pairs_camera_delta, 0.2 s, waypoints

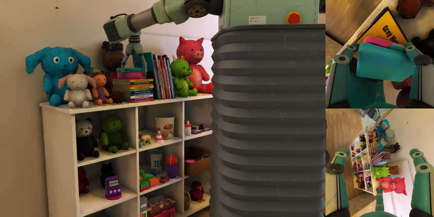R 371 -571 1324, -84 51 18, -10 -48 87, 142, tips 0 -82 147, 71 41 147, -71 41 147. L -146 -194 1510, -2 94 34, -86 16 -49, 117, tips 0 70 150, 55 -28 152, -60 -32 151. Camera 657, -1 -99 -14

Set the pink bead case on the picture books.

R: position x=+0 y=+0 z=+0 rotation rx=+0.1 ry=+0.0 rz=+0.1 | L: position x=+0 y=+0 z=+0 grip=+22 thumb thumb_x=+0 thumb_y=+12 thumb_z=-3 index index_x=+12 index_y=-10 index_z=-3 middle middle_x=-7 middle_y=-5 middle_z=-3
